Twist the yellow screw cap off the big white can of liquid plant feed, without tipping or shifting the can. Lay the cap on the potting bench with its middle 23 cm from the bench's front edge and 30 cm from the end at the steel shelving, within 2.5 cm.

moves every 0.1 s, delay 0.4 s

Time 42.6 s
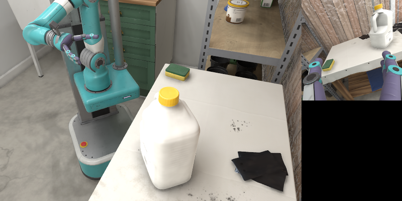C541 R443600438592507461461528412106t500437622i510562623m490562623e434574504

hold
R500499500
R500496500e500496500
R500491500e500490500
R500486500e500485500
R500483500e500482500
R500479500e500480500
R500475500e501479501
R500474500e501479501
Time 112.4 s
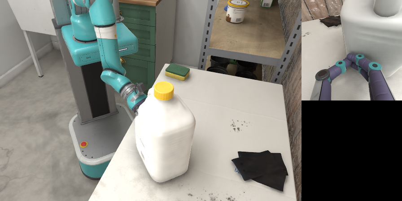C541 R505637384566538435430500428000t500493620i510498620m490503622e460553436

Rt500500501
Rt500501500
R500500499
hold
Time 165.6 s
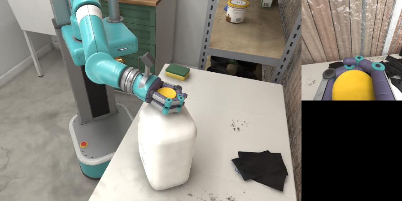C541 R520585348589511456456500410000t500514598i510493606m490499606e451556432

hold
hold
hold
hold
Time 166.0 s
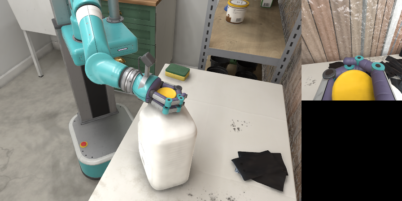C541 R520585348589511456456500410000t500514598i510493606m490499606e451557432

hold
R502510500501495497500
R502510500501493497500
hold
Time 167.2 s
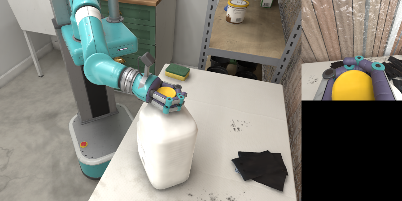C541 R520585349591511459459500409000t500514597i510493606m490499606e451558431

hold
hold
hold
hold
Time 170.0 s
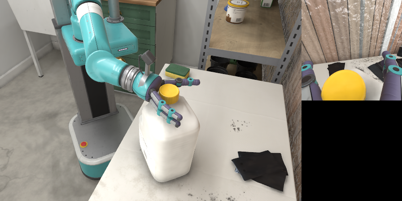C541 R520584348588511454454500411106t500424616i510562623m490563623e451554432

R499500504
R498499504t500503501
R495496504t500501500
R492493505500500500500t500500499
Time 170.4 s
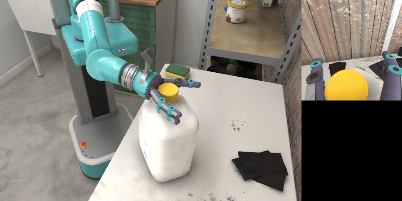C541 R519584350588511454454500411106t500438623i510562623m490563623e451551433

R488489507501503500500t500499499
R485487510501506500500t500498498
R485486514500508500500t500497498
R486487515500510500500t500497499
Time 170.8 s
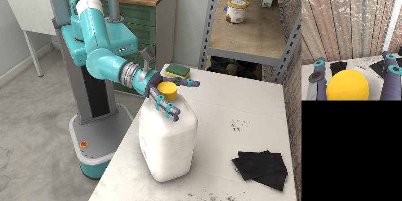C541 R519584352588510454454499411106t500441625i510562623m490563623e451548435

R490491512500513500500t500497499
R495494509500516500500
R500497505500518500500
R501499502500519500500
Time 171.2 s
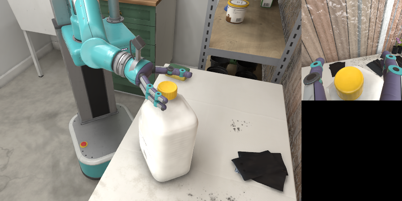C541 R513579356584510447446500416106t500439623i510562623m490563623e449538440

R500501500501517500500
R500501500501513500500
hold
hold
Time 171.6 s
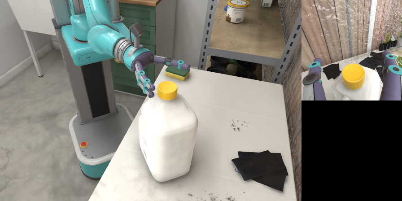C541 R510576360568510428427500431106t500436622i510562623m490563623e452529449

hold
R500500500
hold
hold
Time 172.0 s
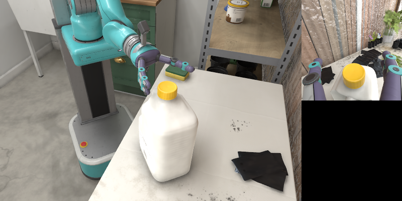C541 R510576360557510418418500443106t500436622i510562623m490563623e455528451

hold
hold
hold
hold
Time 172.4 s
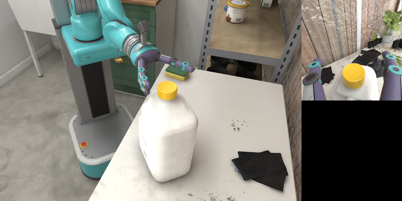C541 R510576360557510418418500443106t500436622i510562623m490563623e455528451

hold
hold
hold
hold
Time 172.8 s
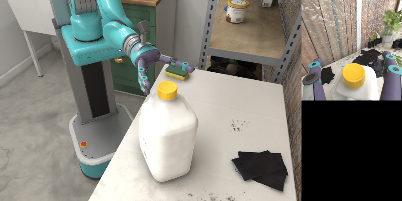C541 R510576360557510418418500443106t500436622i510562623m490563623e455528451

hold
hold
hold
hold
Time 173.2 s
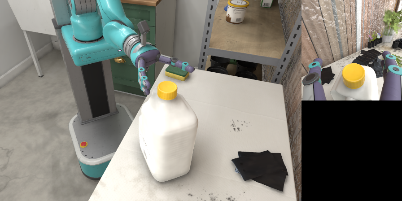C541 R510576360557510418418500443106t500436622i510562623m490563623e455528451

hold
hold
hold
hold
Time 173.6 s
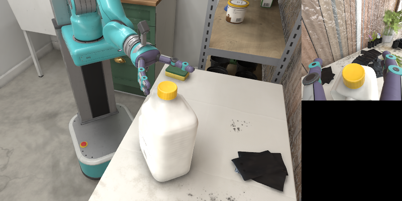C541 R510576360557510418418500443106t500436622i510562623m490563623e455528451

hold
hold
hold
hold
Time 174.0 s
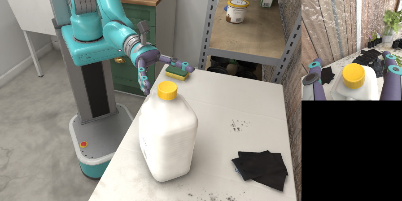C541 R510576360557510418418500443106t500436622i510562623m490563623e455528451

hold
hold
hold
hold
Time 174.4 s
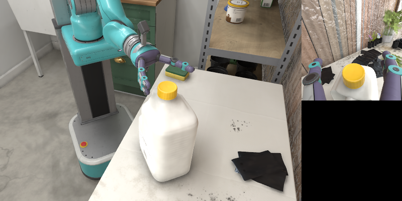C541 R510576360557510418418500443106t500436622i510562623m490563623e455528451

hold
hold
hold
hold
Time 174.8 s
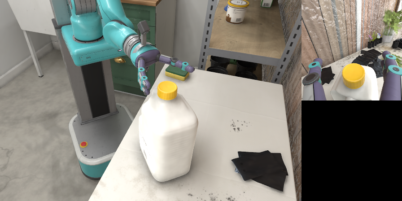C541 R510576360557510418418500443106t500436622i510562623m490563623e455528451

hold
hold
hold
hold
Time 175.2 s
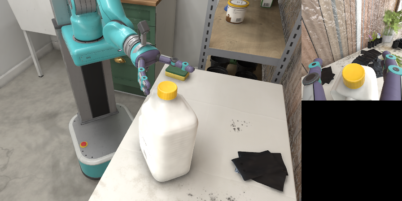C541 R510576360557510418418500443106t500436622i510562623m490563623e455528451

hold
hold
hold
hold
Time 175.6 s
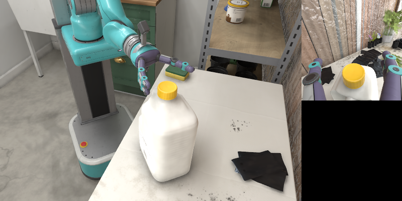C541 R510576360557510418418500443106t500436622i510562623m490563623e455528451

hold
hold
hold
hold
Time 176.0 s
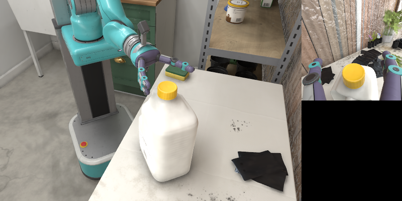C541 R510576360557510418418500443106t500436622i510562623m490563623e455528451

hold
hold
hold
hold
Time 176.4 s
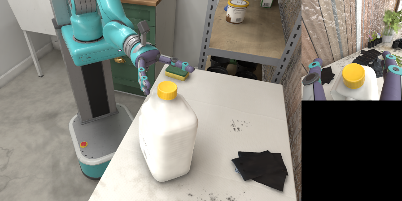C541 R510576360557510418418500443106t500436622i510562623m490563623e455528451

hold
hold
hold
hold
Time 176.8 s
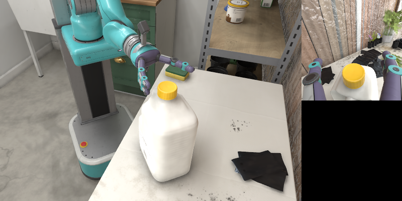C541 R510576360557510418418500443106t500436622i510562623m490563623e455528451

hold
hold
hold
hold
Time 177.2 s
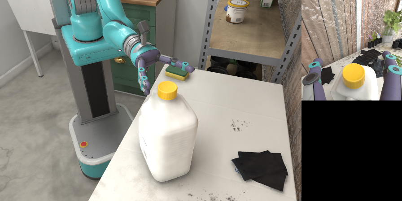C541 R510576360557510418418500443106t500436622i510562623m490563623e455528451

hold
hold
hold
hold
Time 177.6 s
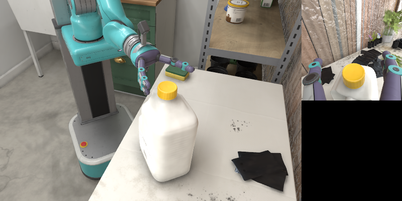C541 R510576360557510418418500443106t500436622i510562623m490563623e455528451

hold
hold
hold
hold
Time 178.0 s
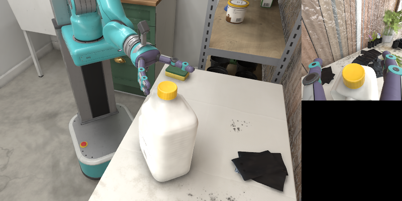C541 R510576360557510418418500443106t500436622i510562623m490563623e455528451

hold
hold
hold
hold
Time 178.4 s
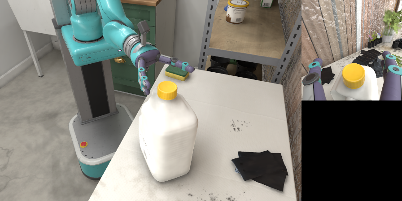C541 R510576360557510418418500443106t500436622i510562623m490563623e455528451

hold
hold
hold
hold
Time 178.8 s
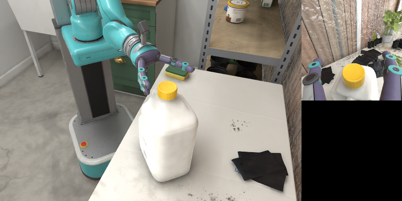C541 R510576360557510418418500443106t500436622i510562623m490563623e455528451

hold
hold
hold
hold
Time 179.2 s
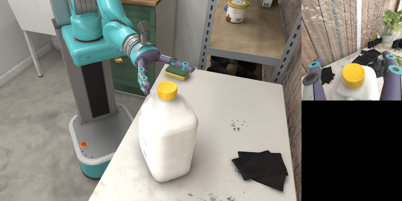C541 R510576360557510418418500443106t500436622i510562623m490563623e455528451

hold
hold
hold
hold
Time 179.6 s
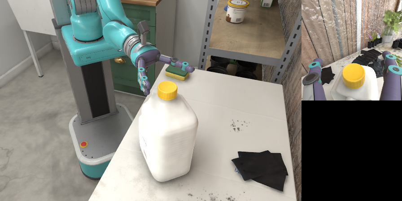C541 R510576360557510418418500443106t500436622i510562623m490563623e455528451

hold
hold
hold
hold
